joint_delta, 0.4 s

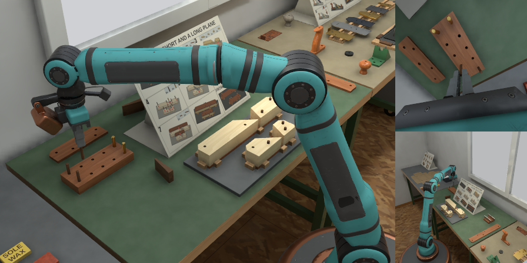R joints -5 20 74 0 86 -35, 855 69 964, 0 0 -100, -65 76 0, 7. Base. Camera 340 978 1730, 17 -79 -60, -98 -20 -1

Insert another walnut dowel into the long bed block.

R529420570500511471493 B500500500
